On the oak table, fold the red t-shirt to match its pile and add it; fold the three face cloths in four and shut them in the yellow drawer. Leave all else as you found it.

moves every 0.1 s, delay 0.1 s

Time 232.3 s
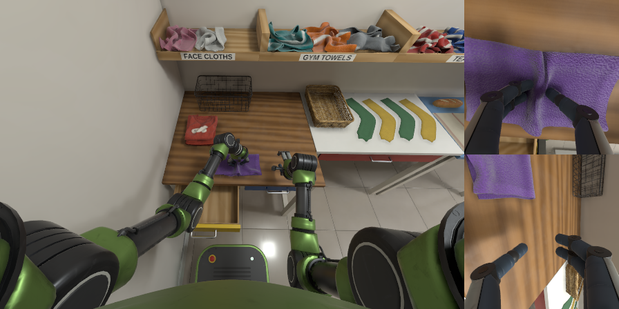C558 R563692362492562578502422562044t500469646i512530647m488530647e555657245 L510713370500600508600500497023t500515646i512479647m488469646e461645286 E500557

Lt500471482i500528488m500525493
Lt500476485i500525489m500520494
Lt500479487
hold
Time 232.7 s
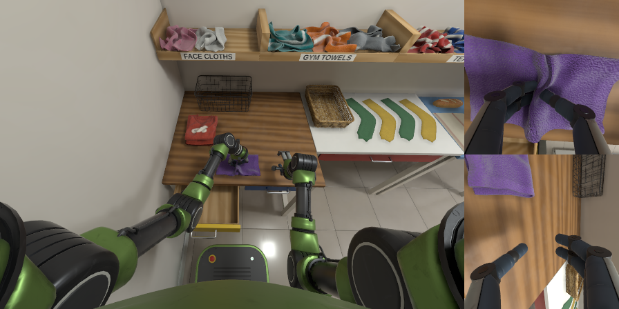C558 R563692362492562578502422562044t500469646i512530647m488530647e555657245 L510713369500600508600501497004t500505641i512486645m488482643e461645285 E500557

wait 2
L500497498
L500491498
L500483497
L500475497
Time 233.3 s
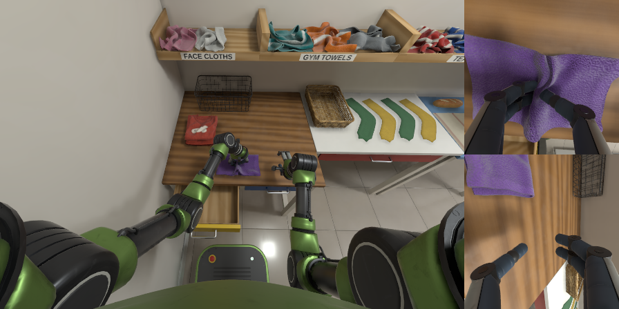C558 R563692362492562578502422562044t500469646i512530647m488530647e555657244 L510712369500600508600501497003t500505641i512485646m488483643e461646285 E500557

L499469498501500499500t500479487i500525489
L499466498
L498465497502500499500m500513495
L498465496
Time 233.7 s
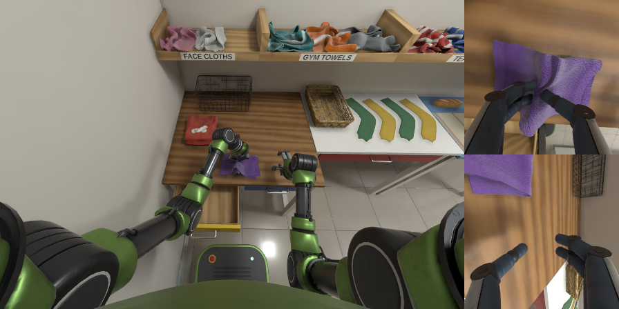C558 R563692362492562578502422562044t500469646i512530647m488530647e555657244 L510701368501600509600500497003t500505641i512486646m488483643e460647283 E500557

L496465493503500500500
L494464491503500500500
L490464487504500500500
L487465484504500500500
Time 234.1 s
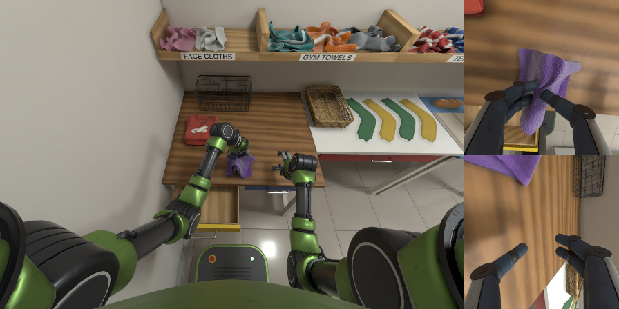C558 R563692362492562578502422562044t500469646i512530647m488530647e555657244 L508689366501599513600500497003t500505641i512486646m488483643e459648281 E500557

L484469481504500500500
L482474480504500500500
L481482481504500502500
L481489481503500503500
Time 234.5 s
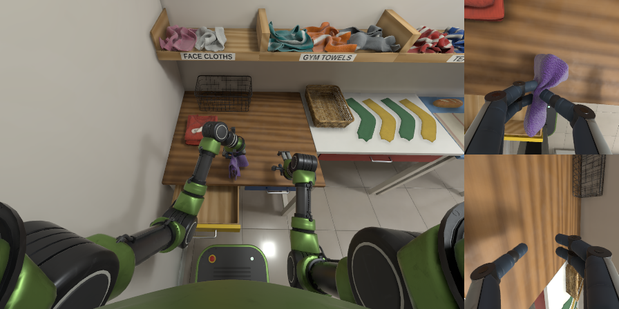C558 R563692362492562578502422562044t500469646i512530647m488530647e555657244 L503678360501598518600500497003t500505641i512486646m488483643e456651275 E500557

L481493481502500505500
L480495481502500506500
L478496480501500507500
L476496479501500507500
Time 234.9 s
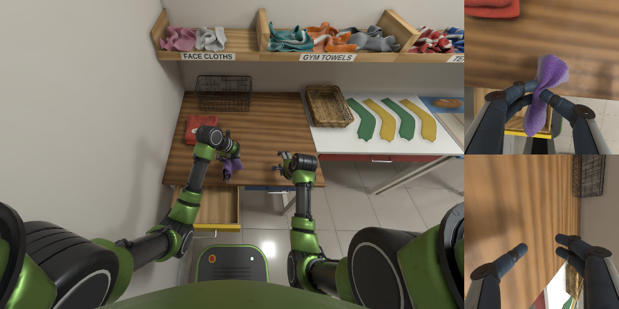C558 R563692362492562578502422562044t500469646i512530647m488530647e555657244 L496676354495598521600506497003t500505641i512486646m488483643e454653269 E500557

L474497478501500507500
L472497478501500507500
L470498477501501507500
L469498477502501507500
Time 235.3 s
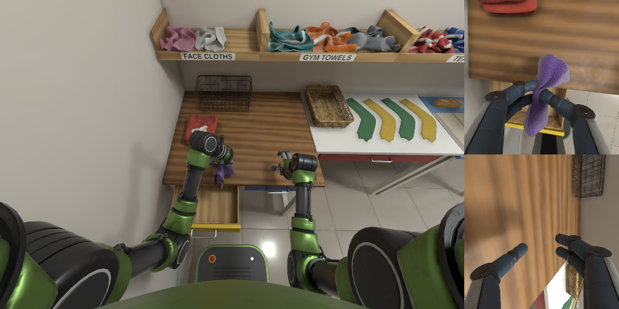C558 R563692362492562578502422562044t500469646i512530647m488530647e555657245 L486675347487597523599514497003t500504641i512485646m488483643e451655262 E500557

L469499477501500507500
L472499479501500507500
L476499483501500505500
L482499487501500504500
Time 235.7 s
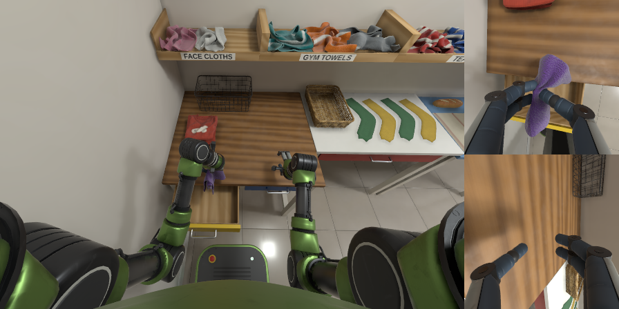C558 R563692362492562578502422562044t500469646i512530647m488530647e555657245 L476675340480595524598522497003t500504641i512485646m488483643e448657254 E500557

L489499492
hold
hold
L500500499
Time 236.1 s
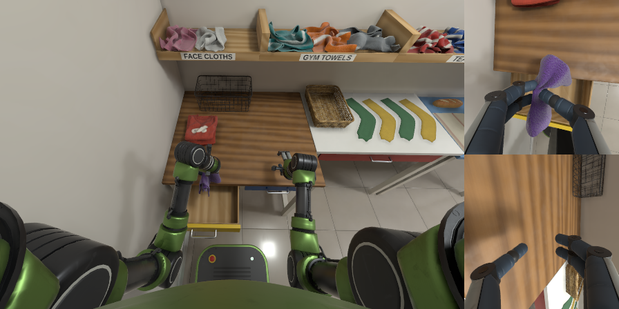C558 R563692362492562578502422562044t500469646i512530647m488530647e555657245 L472674337477594525597524497002t500504641i512485646m488483643e447657250 E500557

hold
hold
hold
hold
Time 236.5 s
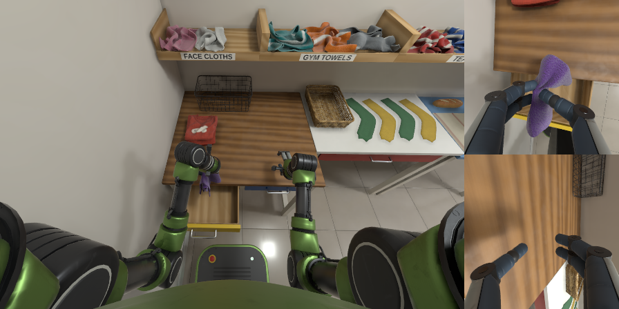C558 R563692362492562578502422562044t500469646i512530647m488530647e555657245 L472674337477594525597524497002t500504641i512485646m488483643e447657250 E500557

L500499498
hold
hold
hold
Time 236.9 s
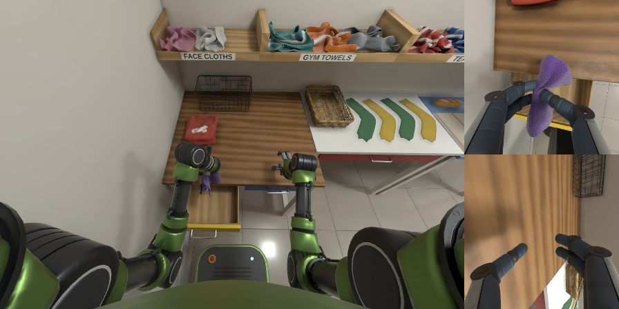C558 R563692362492562578502422562044t500469646i512530647m488530647e555657245 L472674337477594525597524497002t500504641i512485646m488483643e446657250 E500557

hold
hold
hold
hold
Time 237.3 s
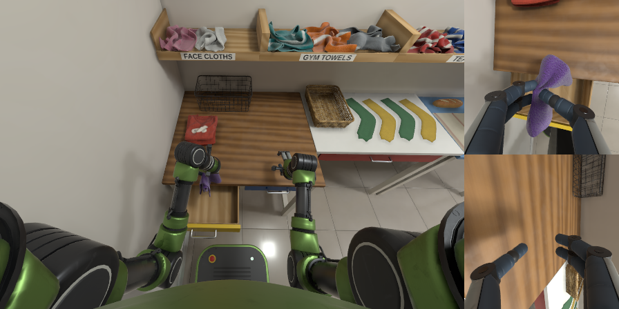C558 R563692362492562578502422562044t500469646i512530647m488530647e555657245 L472674337477594525597524497002t500504641i512485646m488483643e446657250 E500557

hold
hold
hold
hold
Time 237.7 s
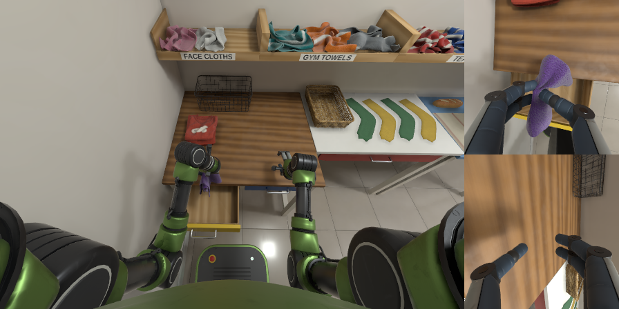C558 R563692362492562578502422562044t500469646i512530647m488530647e555657245 L472674337477594525597524497002t500504641i512485646m488483643e446657250 E500557

hold
L501500495499500498500
L503500490499501495500
L505501483498501490500
L506503479497501487500
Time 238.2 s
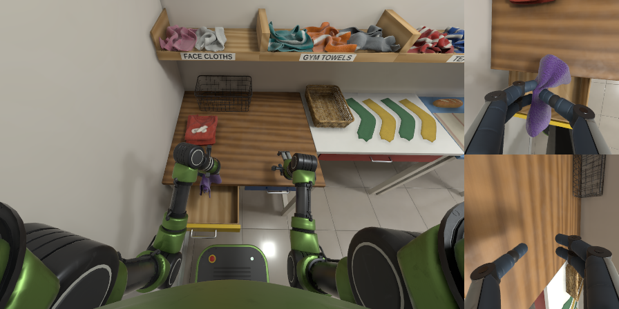C558 R563693362492562578502422562044t500469646i512530647m488530647e555657245 L473675335481595524598521496003t500504641i512485646m488483643e446657249 E500557

L506505475496501484500
L507507474496501482500
L507509475496501481500
L507510477496501481500t500479487
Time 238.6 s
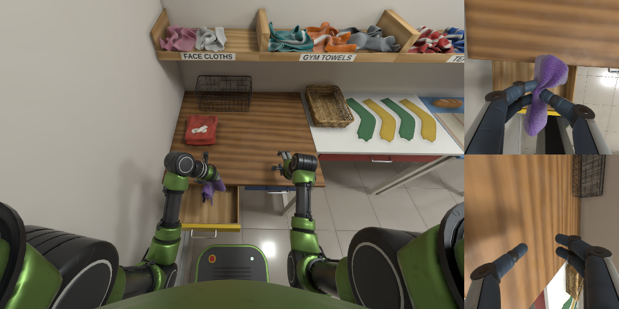C558 R563692362492562578502422562044t500469646i512530647m488530647e555657245 L476677327500598520600501495003t500504641i512486646m488483643e444657241 E500557

L506511481496502481500
L505512485496502482500
L504514489496501486500
L504516492497501490500i500525489
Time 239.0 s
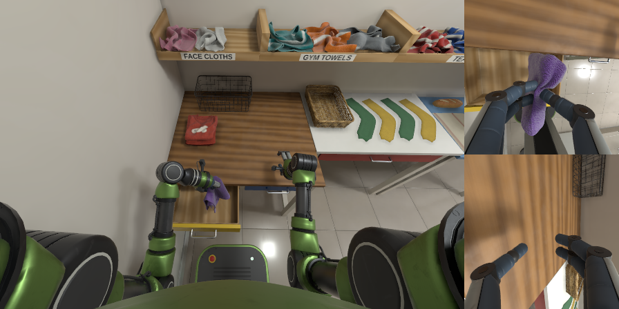C558 R563692362492562578502422562044t500469646i512530647m488530647e555657245 L478681321522596515597479493002t500504642i512486646m488484643e444657232 E500557

L504519493498500493500t500478487m500512496
L503521494498500494500
L503524494498500495500m500513496
L502526495498501495500t500477486i500525488m500513495
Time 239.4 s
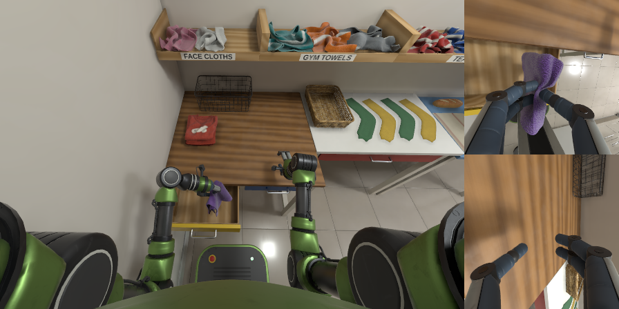C558 R563692362492562578502422562044t500469646i512530647m488530647e555657245 L480688318531595511595470494002t500504642i512487646m488485643e444656228 E500557

L502528496499501495500
L502529496499501495500m500513495
L502529496498501495500
L501529497498500495500
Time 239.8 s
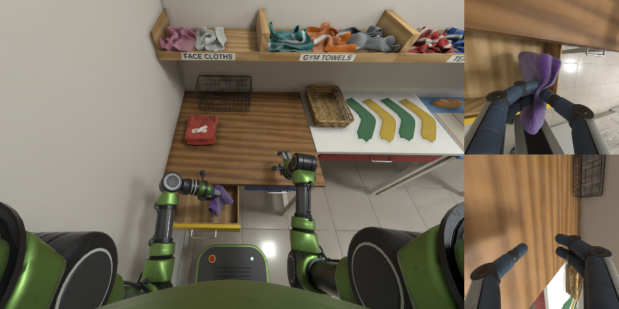C558 R563692362492562578502422562044t500469646i512530647m488530647e555657245 L481698317537593509593464493001t500504642i512487646m488485643e445656227 E500557

L501529497498500495500t500477485i500526488
L500528498499500495500
L499527499499501496500
L498526499
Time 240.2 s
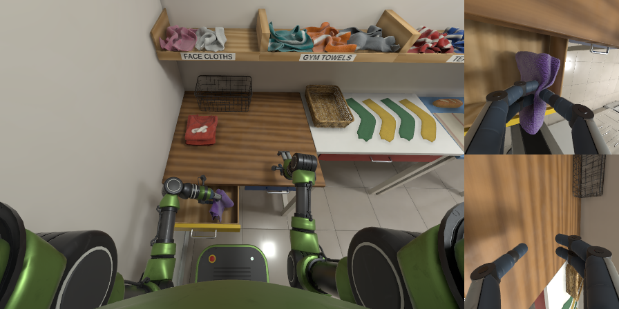C558 R563692362492562578502422562044t500469646i512530647m488530647e555657245 L481708316542590507591458494001t500504642i512487646m488485643e445656228 E500557

L496525499
L493525499
L491525499
L490524499
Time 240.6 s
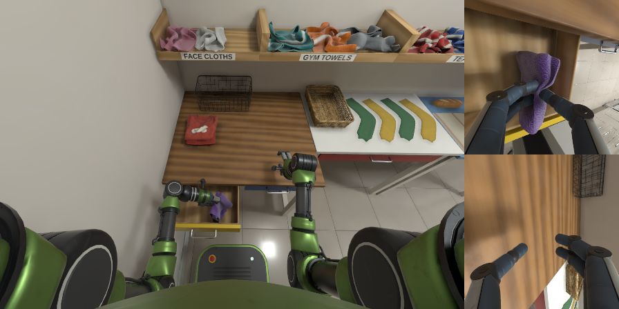C558 R563692362492562578502422562044t500469646i512530647m488530647e555657245 L480717316543590506590457494001t500505642i512487646m488485643e445656230 E500557

L489523499
L488522500500500501500
L486522500
L485521500500500502500
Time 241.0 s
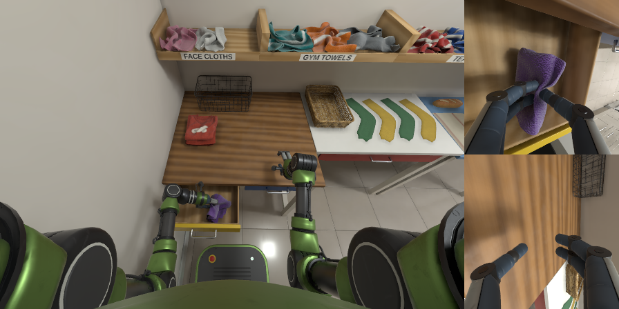C558 R563692362492562578502422562044t500469646i512530647m488530647e555657245 L476726316543590506590457494001t500505642i512487646m488485643e446657232 E500557

L484521499501499503500
L484520499
L485519499502500503500
L486517499503500503500
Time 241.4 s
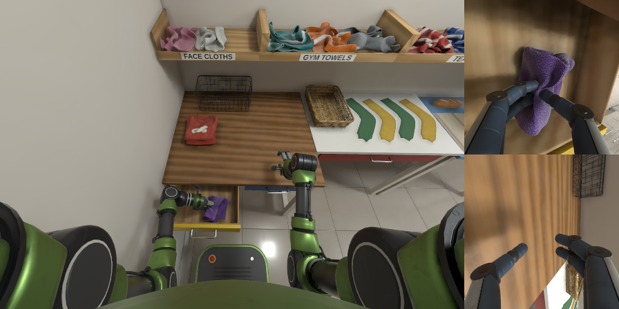C558 R563692362492562578502422562044t500469646i512530647m488530647e555657245 L470734316541591507591460494001t500504642i512487646m488485643e446657235 E500557

L489513499503500503500
L491509499
L495505499501500502500
hold
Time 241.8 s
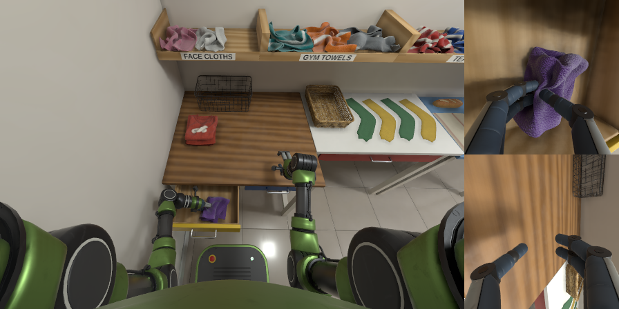C558 R563692362492562578502422562044t500469646i512530647m488530647e555657245 L466738316538592510592462493001t500504642i512487646m488485643e446657236 E500557

hold
hold
hold
L500494499
L501488499
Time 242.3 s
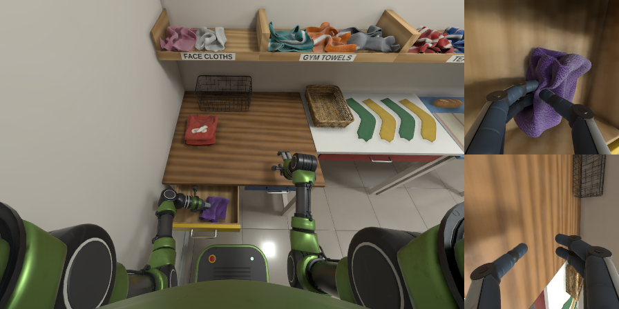C558 R563692362492562578502422562044t500469646i512530647m488530647e555657245 L466738316537592510593463493001t500504642i512487646m488485643e446657236 E500557

L503479499499500501500
L504472500
L506466500498500501500
L507462500498500501500
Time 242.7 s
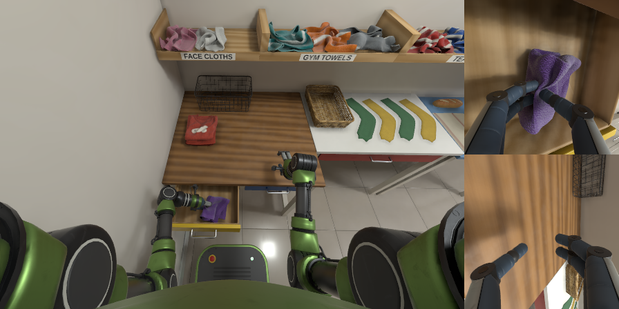C557 R561689365492562578501422562044t500469646i512530647m488530647e555654248 L466728319536593509593465494001t500504642i512487646m488485643e446654236 E500557

L508461499498500501500
L509460499498500501500
L510459499499500502500
L512457499
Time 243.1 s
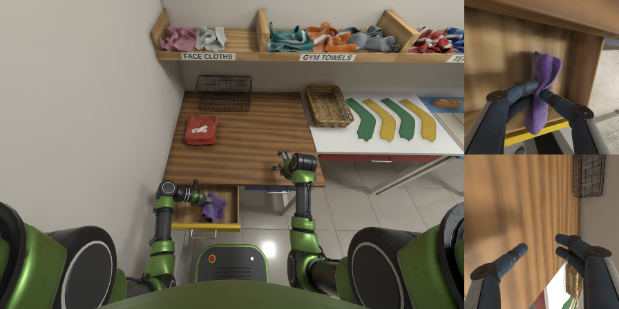C558 R563692362492562578502422562044t500469646i512530647m488530647e555657245 L470717317534594507594466494001t500504642i512487646m488485643e447656230 E500557

L513456499500499502500
L514456499
L516458499500500501500
L518462499500500501500
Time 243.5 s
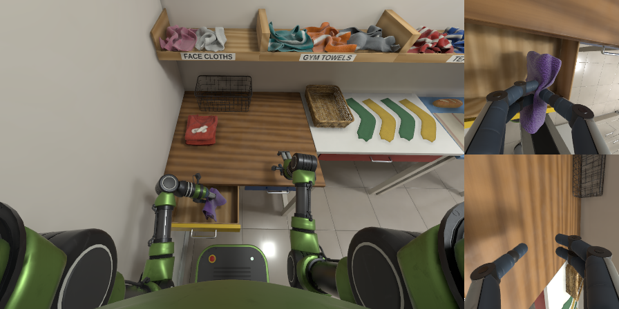C558 R563692362492562578502422562044t500469646i512530647m488530647e555657245 L474702316532595507595469495001t500504642i512487646m488485644e446656227 E500557

L520469499500500502500
L522476499
L526482499
L531486499
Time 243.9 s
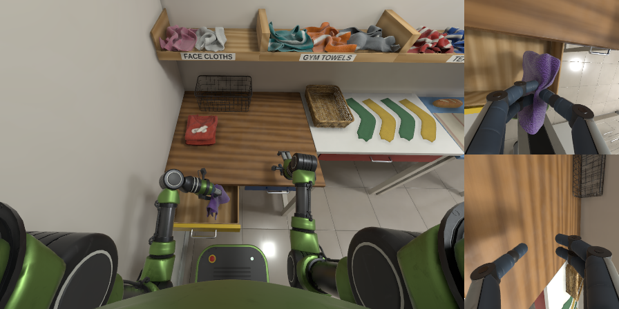C558 R563692362492562578502422562044t500469646i512530647m488530647e555657245 L481691316529595507596471495001t500504642i512487646m488485644e444656228 E500557

L536489498
L540490498
L543492498
L544494498
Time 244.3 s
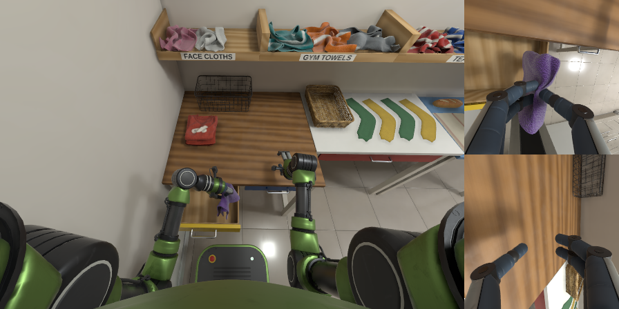C558 R563692362492562578502422562044t500469646i512530647m488530647e555657245 L494688316529595507596471495001t500504642i512487646m488485644e442656230 E500557

L543496498500500498500
L541499498500500497500
L541506498500501494500
L540514498500501491500
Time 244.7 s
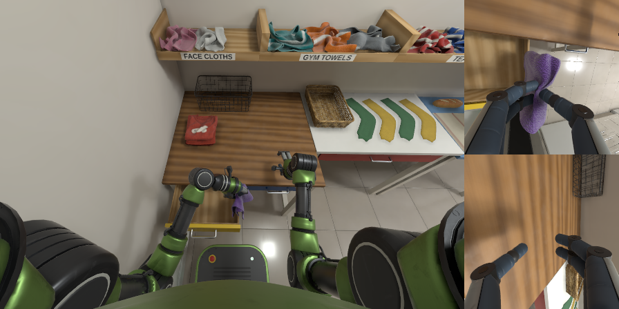C558 R563692362492562578502422562044t500469646i512530647m488530647e555657245 L509687315531595507595469495001t500504642i512487646m488485644e441657235 E500557

L533522499500501489500
L524526499500501488500
L513530499500500488500
L504533499500500489500
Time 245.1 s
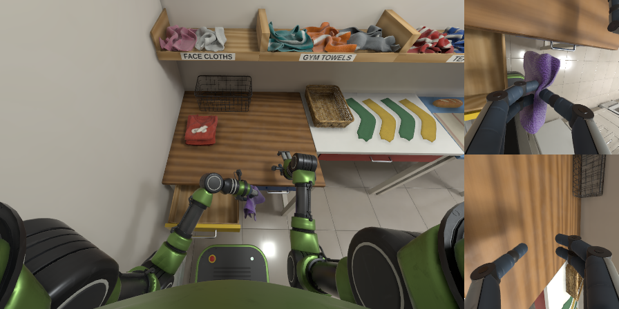C558 R563692362492562578502422562044t500469646i512530647m488530647e555657245 L521694315542590506590458494001t500505642i512487646m488485643e441657237 E500557

L499535499500500490500m500513495
L496534499500501491500
L496529499500501492500
L496523499500501494500t500476485
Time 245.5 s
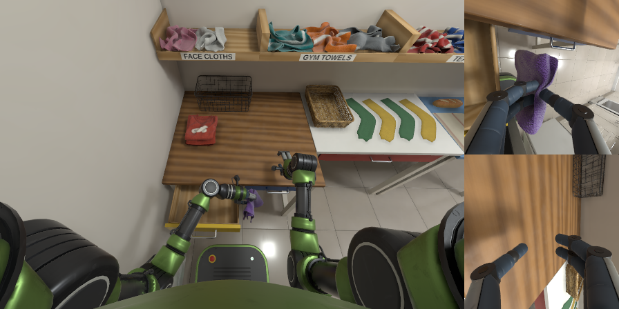C558 R563692362492562578502422562044t500469646i512530647m488530647e555657245 L521707315553585505585447493001t500505643i512487646m488485643e441657236 E500557

L497514499
Lm500513495
hold
hold
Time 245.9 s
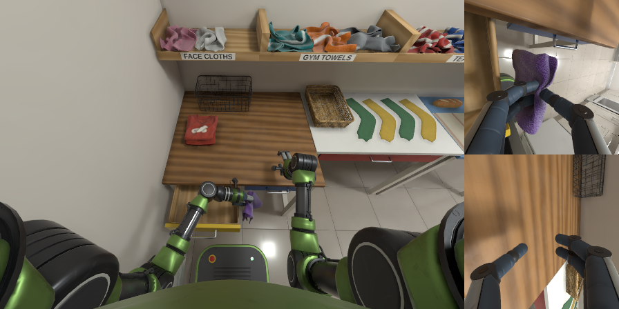C558 R563692362492562578502422562044t500469646i512530647m488530647e555657245 L521711315556583505583444493001t500505643i512487646m488485643e442657236 E500557

hold
hold
hold
hold
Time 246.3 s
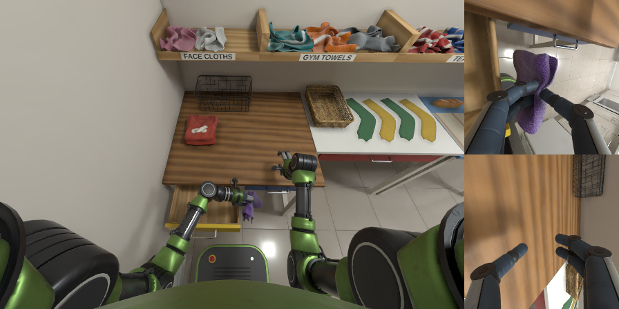C558 R563692362492562578502422562044t500469646i512530647m488530647e555657245 L521711315556583505583444493001t500505643i512487646m488485643e442657236 E500557

hold
hold
hold
hold
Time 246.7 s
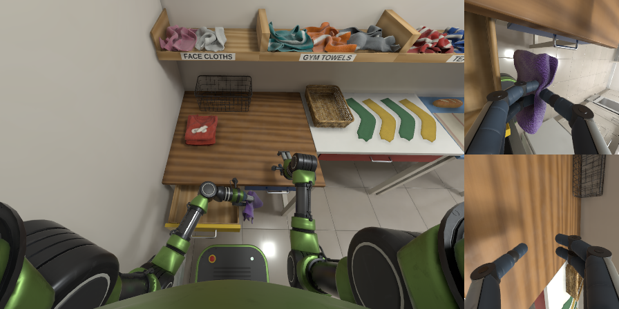C558 R563692362492562578502422562044t500469646i512530647m488530647e555657245 L521711315556583505583444493001t500505643i512487646m488485643e442657236 E500557

hold
hold
L500499499500500499500
hold
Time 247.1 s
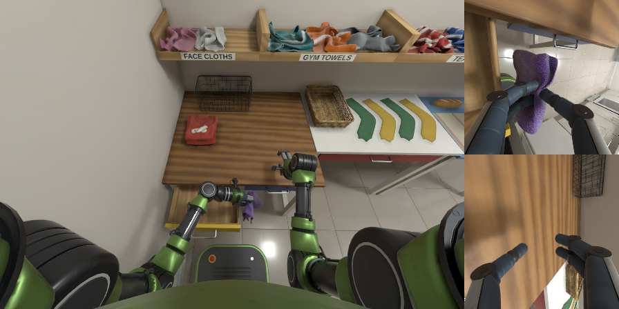C558 R563692362492562578502422562044t500469646i512530647m488530647e555657245 L521711315556583505583444493001t500505643i512487646m488485643e442657236 E500557

hold
hold
hold
L497501500
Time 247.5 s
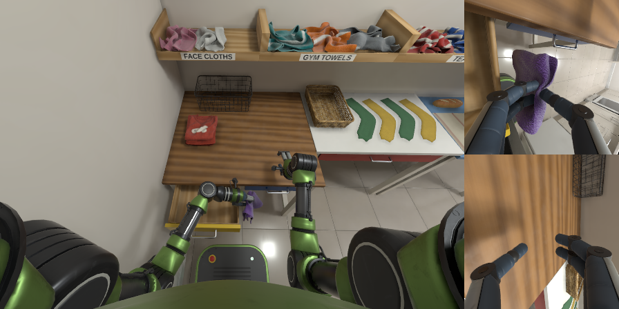C558 R563692362492562578502422562044t500469646i512530647m488530647e555657245 L521711315557582504582444493001t500505643i512487646m488485643e442657236 E500557

L493502500
L489504500
L485506499
L482507499500500499500
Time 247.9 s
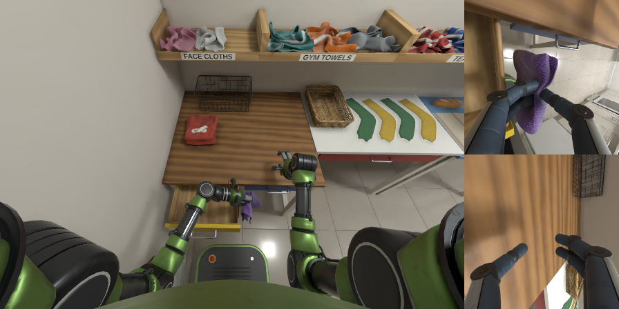C558 R563692362492562578502422562044t500469646i512530647m488530647e555657245 L518712315557582504582444493001t500505643i512487646m488485643e442657236 E500557

L479508499
L479508499
L478509500500500499500
L478508500
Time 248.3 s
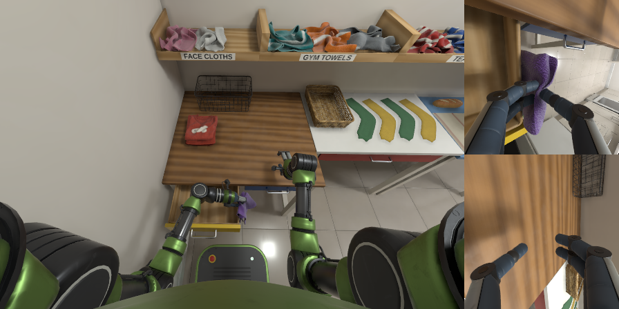C558 R563692362492562578502422562044t500469646i512530647m488530647e555657245 L511715315558582505582443493001t500505643i512487646m488486643e442657234 E500557

L478508500
L478508499
L478508500500500501500
L478508500
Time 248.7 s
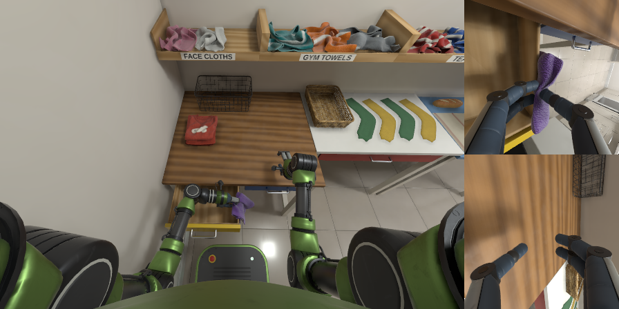C558 R563692362492562578502422562044t500469646i512530647m488530647e555657245 L503718315558581504581442493001t500505643i512487646m488486643e443657233 E500557

L478508500
L478508499500500501500
L479508500500500502500
L479509500501500502500
